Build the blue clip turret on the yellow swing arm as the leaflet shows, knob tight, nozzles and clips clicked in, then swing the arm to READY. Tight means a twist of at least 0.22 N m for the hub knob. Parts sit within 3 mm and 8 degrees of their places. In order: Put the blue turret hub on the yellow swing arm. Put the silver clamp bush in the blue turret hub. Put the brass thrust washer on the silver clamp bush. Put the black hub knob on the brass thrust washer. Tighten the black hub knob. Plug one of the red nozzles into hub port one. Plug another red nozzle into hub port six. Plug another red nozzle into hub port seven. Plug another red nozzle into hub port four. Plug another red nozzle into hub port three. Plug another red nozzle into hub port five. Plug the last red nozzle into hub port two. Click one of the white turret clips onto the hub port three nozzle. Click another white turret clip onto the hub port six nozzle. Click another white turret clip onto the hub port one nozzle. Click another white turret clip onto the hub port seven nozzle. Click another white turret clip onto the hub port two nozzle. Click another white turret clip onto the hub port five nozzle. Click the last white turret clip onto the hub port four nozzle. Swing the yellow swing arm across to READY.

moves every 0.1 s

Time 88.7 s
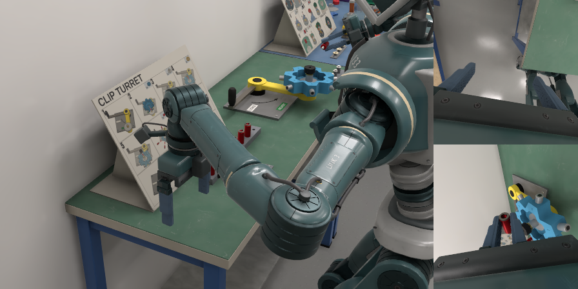C530 R589659680410544507542589481018e680612617 L485660459500600500554500584110e526620398

R510518512498504495500
R503510504
hold
hold
R499506503
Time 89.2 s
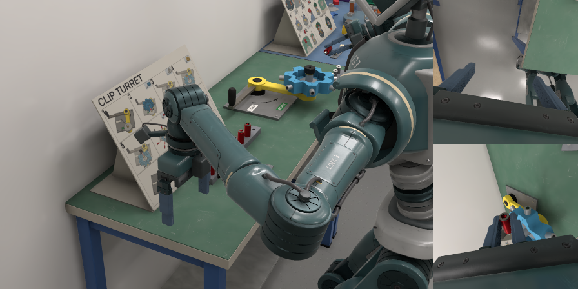C530 R592664683413548510545587478018e679612618 L485660459500600500554500584110e526620398

R499512508
R498521513
R498528517500501500500
R497529514
R497526508
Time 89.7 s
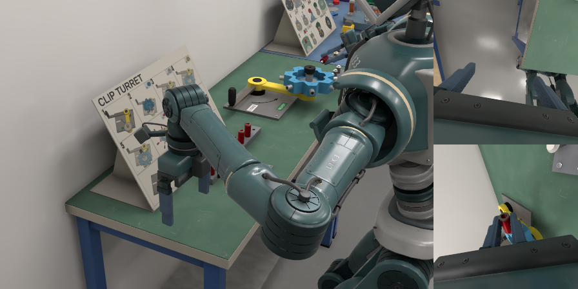C530 R590675689412547510544587477018e671617624 L485660459500600500554500584110e526620398

R498519502
R498513498
R498506495
R496502492
R496500491
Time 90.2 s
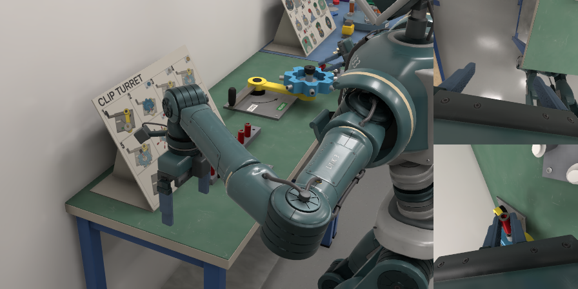C530 R589682688413547510544587477018e669618626 L485660459500600500554500584110e525620398

R496500492
R496501491
R496501491
R496501492
R496501491499498500500
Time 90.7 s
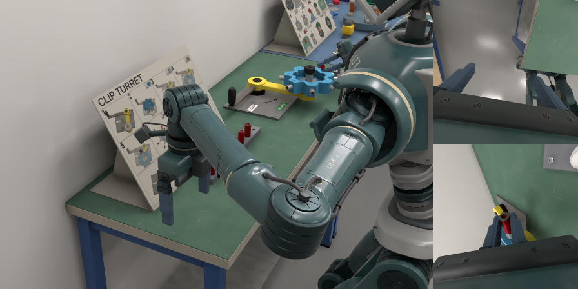C530 R588681686413547512544587477018e671617625 L485660459500600500554500584110e525620398

R496501492
hold
R499501497
R500501498
R500501499
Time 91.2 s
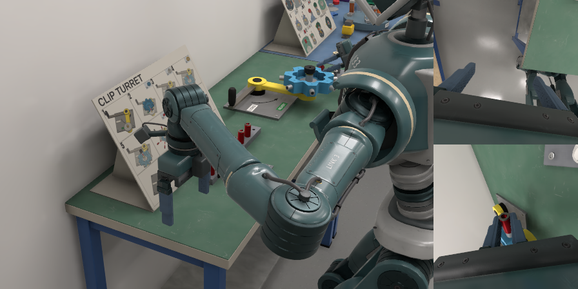C530 R587681685412547511544587476018e671617625 L485660459500600500554500584110e526620398

hold
hold
R500501499500499499513
hold
R500499500500500500500
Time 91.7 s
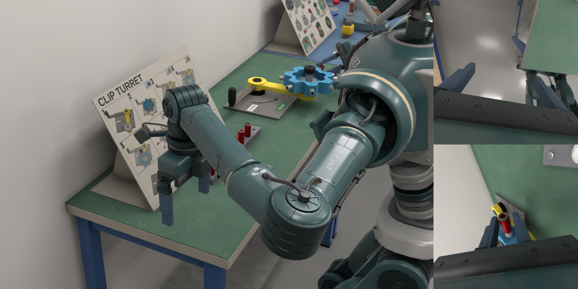C530 R587682685413548510545586477031e671617625 L485660459500600500554500584110e525620398

R500499500
R502499500
R505497499
R510490498500500501500
R514481496501500503500
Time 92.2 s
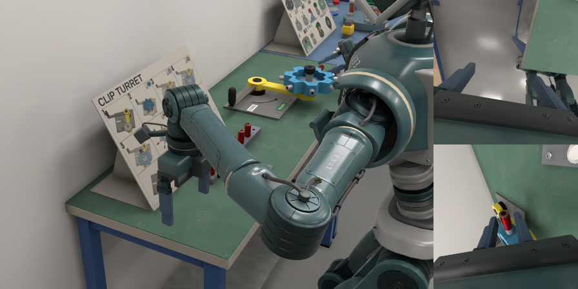C530 R590680684412547510544587476031e673616623 L485660459500600500554500584110e525620398

R507469492503499506500e518495484
R491455488505497509500e516497485
R476448484506494511500e511499489
R467449480506492512500
R463453476509490511500
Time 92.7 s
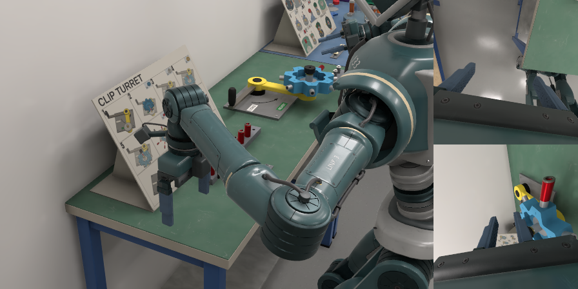C530 R583656677405531507530595487031e679614617 L485660459500600500554500584110e525621398

R461459472514489507500
R459466467520489504500
R458474464527489501500
R459483461533489499500
R460493459535489498500
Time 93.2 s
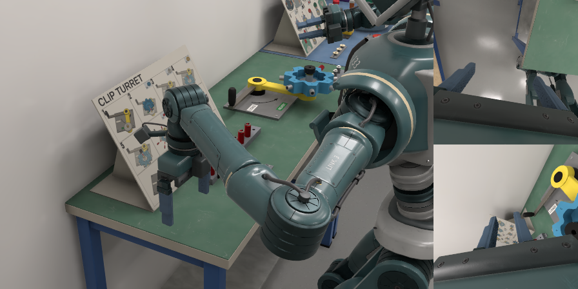C530 R561639658403524497521591534031e678615619 L485660459500600500554500584110e525621398

R462502456535489498500
R463510454534488499500
R466517453530488500500
R470524454527488500500
R475527457524488500500
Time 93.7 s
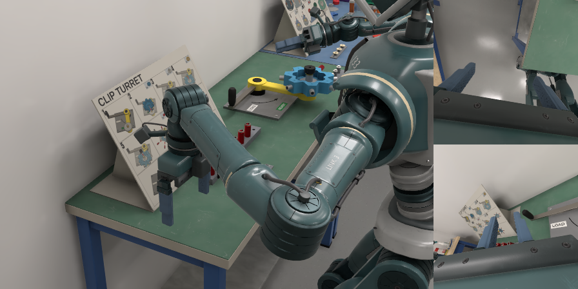C530 R543646632404527491507554584031e669617626 L485660459500600500554500584110e525621398

R479528462520489500500
R483527466517490500500
R486526470514491501500
R487527471514491501500e478508512
R486532469515490502500e472507513
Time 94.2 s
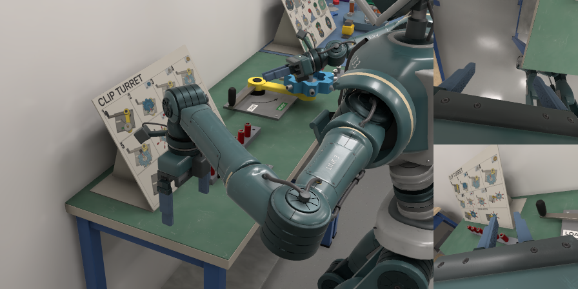C530 R534661613406528482489524596031e657622633 L485660459500600500554500584110e525620398

R485536467516489502500
R486542466515488502500
R488541471512489501500
R491530481507493499500
R495517491503497499500
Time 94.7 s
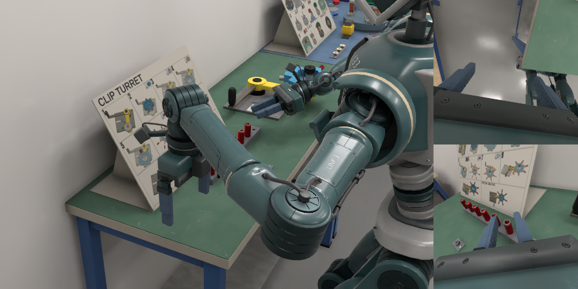C530 R527680598409530471470501595031e640629638 L485660459500600500554500584110e525621398

R498507497501499499500
R500502500
hold
hold
R496506499
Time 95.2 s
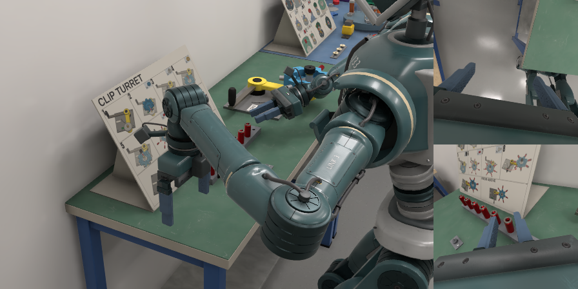C530 R527682597410531471469500595031e638630638 L485660459500600500554500584110e525621398

R492513498
R490517497e483509501
R490516497e483507501
R492512498
R495508499
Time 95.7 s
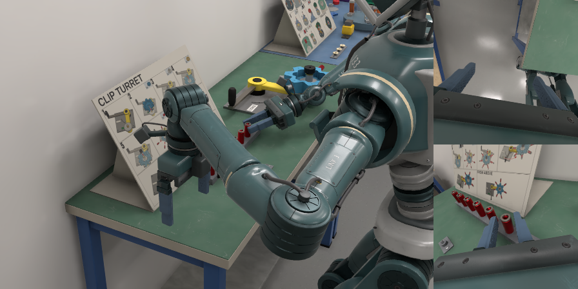C530 R522690595410531471469500595031e631634638 L485660459500600500554500584110e525621398

R498505500
hold
R500500500
R500500500500500500469
hold
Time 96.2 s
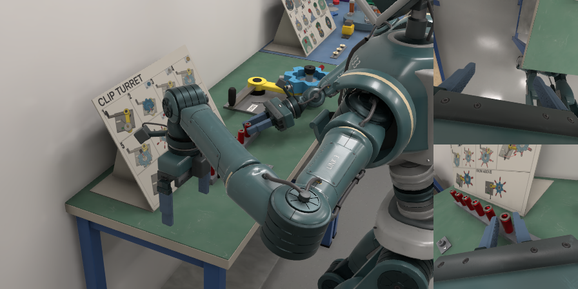C530 R522691595410531471469500595023e630635638 L485660459500600500554500584110e525621398

hold
hold
hold
hold
R500496500
R500490500
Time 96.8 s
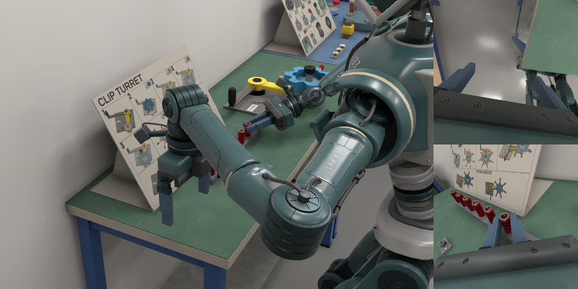C530 R521689595410531471469500595018e630634638 L485660459500600500554500584110e525621398

R502480501502499501500
R507472504506498503500
R518470511516494503500
R528475516526490502500
R532481518531487502500e546487489
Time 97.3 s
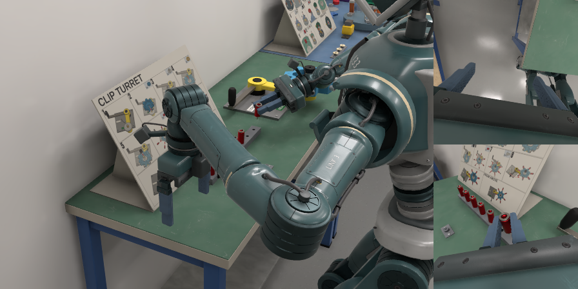C530 R531676601411535471460471587018e642625638 L485660459500600500554500584110e525621398

R532486518532487501500e544496485
R534489519533486499500
R536489521534486497500
R538489522535486497500
R539490524535486496500
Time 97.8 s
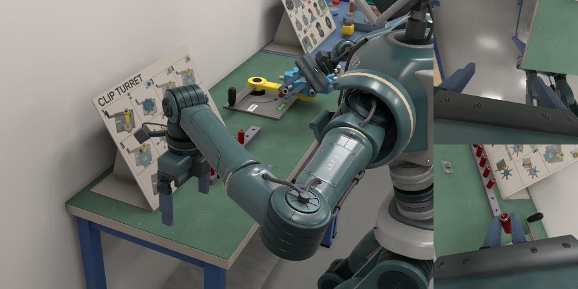C530 R550670613419554478442429539018e665619629 L485660459500600500554500584110e525621398

R540491525535486493500
R542491527535486491500
R543492527533485489500
R543493527532484487500
R542494527531484485500
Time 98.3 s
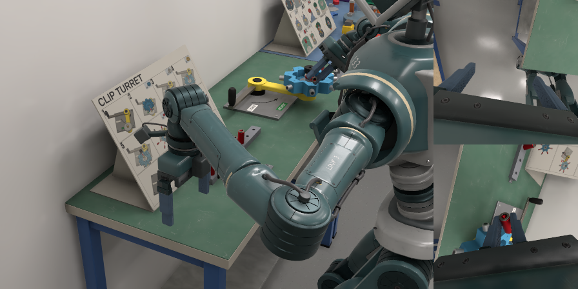C530 R573666628434575499427437474018e681613616 L485660459500600500554500584110e525621398

R541495526529483483500e515496482
R541496525527481480500
R540498524524480478500
R540503523519481476500
R538507522514483476500
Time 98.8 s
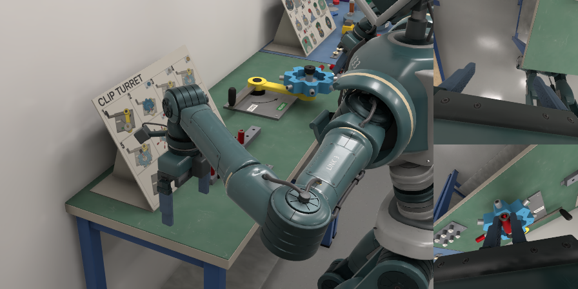C530 R595665642464591519431488429018e687609608 L485660459500600500554500584110e525621398

R527511515507489482500
R514513507501495489500
R505509502499498494500
hold
hold
hold
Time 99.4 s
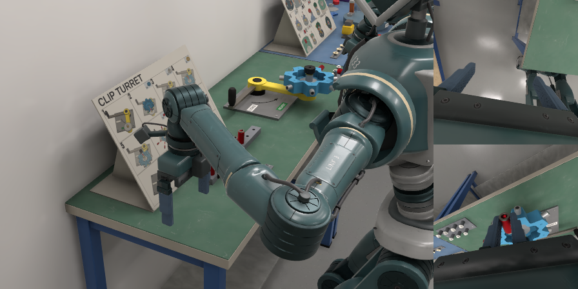C530 R601670645477595520436500423018e685608610 L485660459500600500554500584110e525621398

R500504495
R502508490
R505512482500501501500
R506517476500501501500e508499489
R503520480
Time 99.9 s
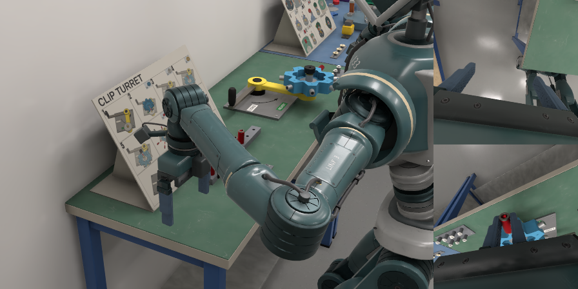C530 R603675638476595520436500424018e687607607 L485660459500600500554500584110e525621398

R500519488
R499516496
R498511501
R496505504
R494501506
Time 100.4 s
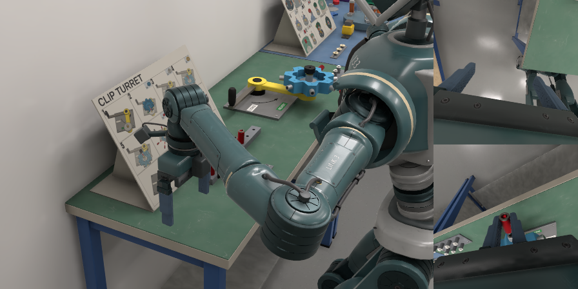C530 R602682635475595520436499424018e686607609 L485660459500600500554500584110e525621398

R492500506
R492500506
R493500506
R494500506
R494500505
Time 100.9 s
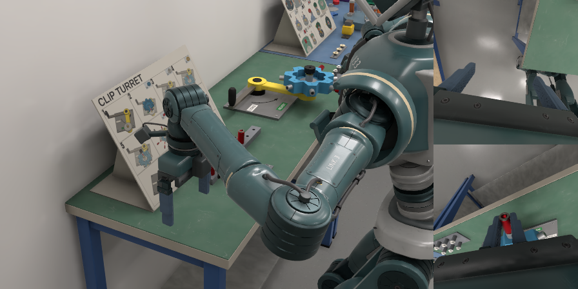C530 R599682637476595520435500424018e683609613 L485660459500600500554500584110e525621398

R494500506
R496500504
hold
R498500502
R499500501
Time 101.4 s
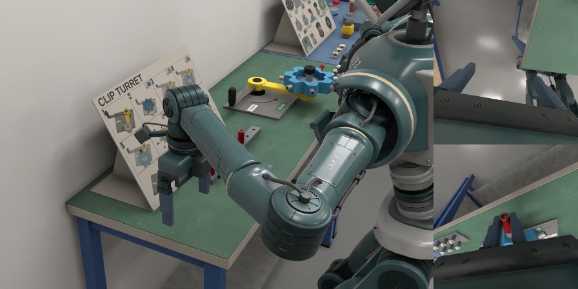C530 R598682638476595520436500424018e682609614 L485660459500600500554500584110e525621398

hold
R499500501
hold
hold
R499500501501500500513
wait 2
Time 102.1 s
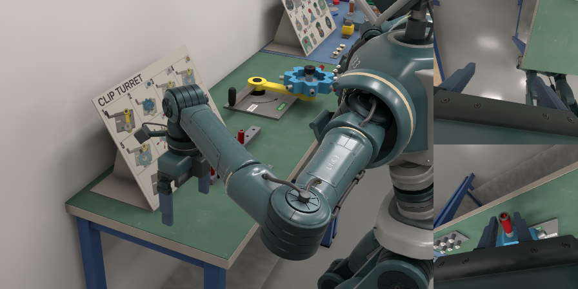C530 R598682638476595521436500424031e682609614 L485660459500600500554500584110e525621398

hold
R501498500
R502495499
R502487496499501500500
R501478492497502501500
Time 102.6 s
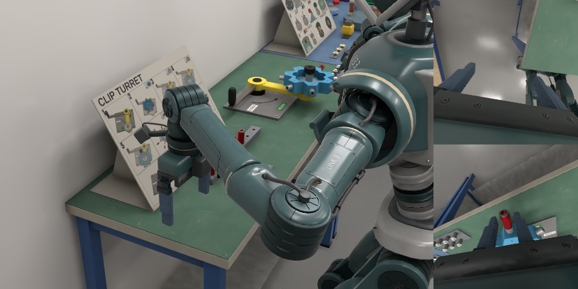C530 R599678637476595520435499424031e683608612 L485660459500600500554500584110e525621398

R492477485491507501500
R478483477481515502500
R466490473474520502500
R462496472471523502500
R460499472471523503500
